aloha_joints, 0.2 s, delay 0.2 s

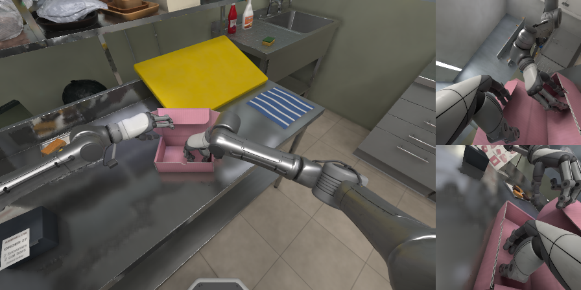R joints 47 21 -58 98 51 -62 -5, 586 81 869, 6 0 -100, 25 97 1, 30, tips 15 28 134, 26 74 135, 7 73 136, -10 44 71. L joints 22 63 -36 119 82 -15 -39, 621 199 993, 56 -40 -73, -23 77 -60, 57, tips 12 -13 134, 26 -88 136, 7 -85 135, -11 -43 71. Torso joints 782. Base. Head 0 49. Camera 129 0 1479, 66 0 -75, 0 -100 0
[0.390, 1.094, -0.630, 2.082, 1.424, -0.262, -0.686, 0.55, 0.012, -0.013, 0.134, 0.026, -0.088, 0.136, 0.007, -0.085, 0.135, -0.011, -0.043, 0.071, 0.813, 0.371, -1.011, 1.710, 0.887, -1.079, -0.083, 0.29, 0.015, 0.028, 0.134, 0.026, 0.074, 0.135, 0.007, 0.073, 0.136, -0.010, 0.044, 0.071, 0.782, 0.000, 0.000, 0.000, 0.001, 0.850]

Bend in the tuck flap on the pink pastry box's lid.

[0.368, 1.153, -0.473, 2.166, 1.249, -0.470, -0.168, 0.56, 0.012, -0.012, 0.134, 0.025, -0.088, 0.136, 0.006, -0.085, 0.135, -0.011, -0.043, 0.071, 0.800, 0.365, -1.021, 1.687, 0.878, -1.060, -0.095, 0.27, 0.016, 0.032, 0.134, 0.026, 0.078, 0.137, 0.007, 0.073, 0.136, -0.010, 0.044, 0.071, 0.781, 0.000, 0.000, 0.000, 0.004, 0.850]
